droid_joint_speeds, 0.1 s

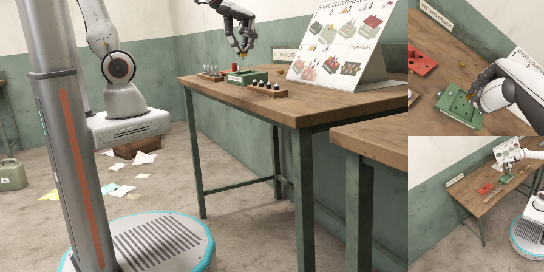R joints 24 -18 127 2 37 -25, 510 -147 994, 6 0 -100, 96 -27 6, 2, tips 21 53 176, 34 76 179, 8 77 178, -14 61 80, -31 60 73. Torso joints 400. Base. Camera -375 -1227 1058, 50 82 -28, 83 -55 -11

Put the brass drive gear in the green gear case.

[0.08, 0.16, 0.24, 0.35, -0.42, -0.17, 1.00, 0.000, 0.000, 0.000, 0.000, 0.000, 0.000, 0.000, 0.000, 0.000, 0.000, 0.000, 0.000, 0.000, 0.000, 0.000, 0.001, 0.000, 0.000, 0.00]
